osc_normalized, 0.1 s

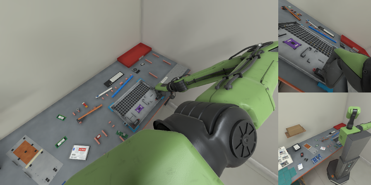R 330 -342 23, -5 6 -100, 95 30 -3, 0, tips 21 43 81, 19 40 121, 6 44 74, -10 40 66. Base. Camera 105 -34 650, 44 -27 -86, -53 -85 0

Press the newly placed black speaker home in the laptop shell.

[-0.005, -0.001, -0.001, 0.000, 0.000, 0.000, 1.00, 0.000, 0.000, 0.000, 0.000, 0.000, 0.000, 0.000, 0.000, 0.000, 0.000, 0.000, 0.000, 0.000, 0.000, 0.000]
